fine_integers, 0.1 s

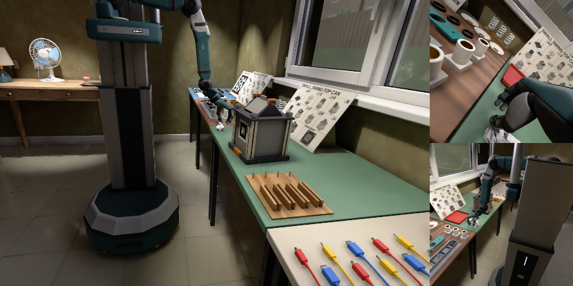R 76 536 744, 0 1 -100, 5 100 1, 19, tips 16 30 124, 24 64 125, 6 64 126. Base. Camera 1277 213 1095, -91 21 -36, 20 98 5
7576,53552,74383,834,31369,122,1933,1556,2963,12424,2393,6378,12520,614,6415,12554,0,0,0

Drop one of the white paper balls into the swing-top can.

8237,52845,76862,1107,31360,117,4391,1556,1163,12424,2393,8178,12520,614,8215,12554,0,0,-6
